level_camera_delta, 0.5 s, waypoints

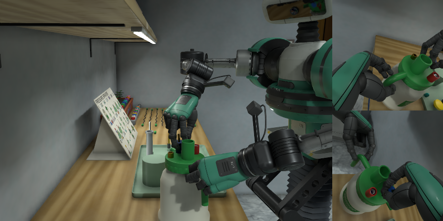R 51 255 789, 0 100 -2, -56 -2 -83, 0, tips 15 41 121, 21 43 120, 6 66 126, -10 43 56, -22 41 51. L 91 294 674, -15 59 79, 97 -7 24, 21, tips 15 -29 124, 24 -64 126, 6 -65 125, -10 -41 66, -22 -39 60. Base. Camera 474, 0 20 98, 100 -1 0

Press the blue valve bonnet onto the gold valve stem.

R498514502502500499500t501506499i501508503m499485496r500502497l500501497 L498501499499501499499t500500500i500500500r500500500l500500500 B500500500
